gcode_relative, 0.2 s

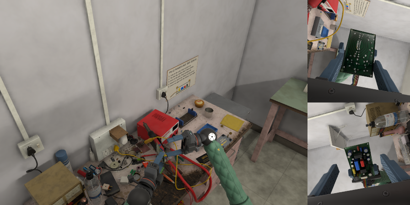R 729 -63 309, 22 98 0, 0 0 -100, 86. L 691 10 308, 53 -85 1, -1 1 100, 61. Base. Camera 160 386 1095, 68 -43 -59, -54 -84 0

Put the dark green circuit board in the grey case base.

T1 G91 G1 X4.5 Y21.3 Z-0.8 A0.3 B-0.8 C0.1 S86.2
T2 G91 G1 X0.0 Y0.0 Z0.0 A0.0 B0.0 C0.0 S53.1
